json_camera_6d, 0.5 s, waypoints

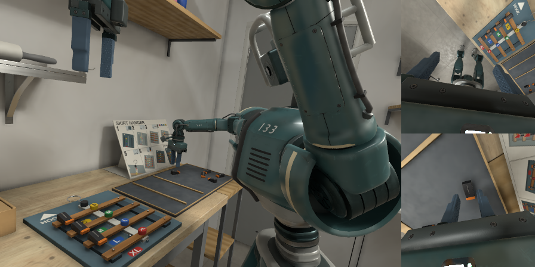R -136 160 1243, -13 98 14, -68 -19 71, 35. L -183 -114 402, -13 98 15, -9 -16 98, 110. Base. Camera 425, 13 -98 -15
{"right": {"position": [-0.136, 0.160, 1.243], "rotation": [-0.723, 0.009, -0.691, -0.679, -0.191, 0.709], "gripper": 0.035}, "left": {"position": [-0.183, -0.114, 0.402], "rotation": [-0.988, -0.112, -0.108, -0.090, -0.159, 0.983], "gripper": 0.110}, "base": [0.000, 0.000, 0.000]}

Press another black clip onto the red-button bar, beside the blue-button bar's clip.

{"right": {"position": [-0.141, 0.184, 1.245], "rotation": [-0.723, 0.002, -0.691, -0.679, -0.191, 0.709], "gripper": 0.035}, "left": {"position": [-0.183, -0.114, 0.402], "rotation": [-0.988, -0.112, -0.108, -0.089, -0.159, 0.983], "gripper": 0.110}, "base": [0.000, 0.000, 0.000]}
